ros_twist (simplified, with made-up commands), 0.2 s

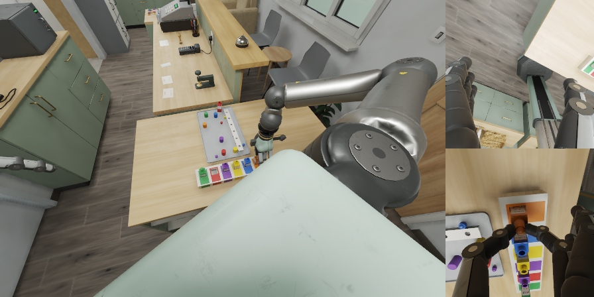R 285 -402 958, -6 3 -100, -91 40 6, 9, tips 0 -14 144, 23 78 145, 0 13 146, -23 77 145. L 491 270 1252, 0 0 -100, 0 -100 0, 126, tips 0 76 145, 23 -74 147, 0 -74 147, -23 -74 147. Base. Head -38 57. Camera 108 -42 1579, 43 -34 -84, -62 -79 0

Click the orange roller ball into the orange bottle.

right_twist: {linear: {x: 0.004, y: -0.005, z: 0.022}, angular: {x: 0.00, y: 0.00, z: 0.00}}
right_gripper: {position: 0.009}
right_thumb: {thumb_x: 0.000, thumb_y: -0.022, thumb_z: 0.007}
right_index: {index_x: 0.000, index_y: 0.000, index_z: 0.000}
right_middle: {middle_x: 0.000, middle_y: 0.037, middle_z: 0.014}
right_ring: {ring_x: 0.000, ring_y: 0.000, ring_z: 0.000}
left_twist: {linear: {x: 0.002, y: -0.005, z: 0.000}, angular: {x: 0.00, y: 0.00, z: 0.00}}
left_gripper: {position: 0.126}
left_thumb: {thumb_x: 0.000, thumb_y: 0.000, thumb_z: 0.000}
left_index: {index_x: 0.000, index_y: 0.000, index_z: 0.000}
left_middle: {middle_x: 0.000, middle_y: 0.000, middle_z: 0.000}
left_ring: {ring_x: 0.000, ring_y: 0.000, ring_z: 0.000}
cmd_vel: {linear: {x: 0.000, y: 0.000}, angular: {z: 0.00}}
head: {pan: 0.00, tilt: 0.00}
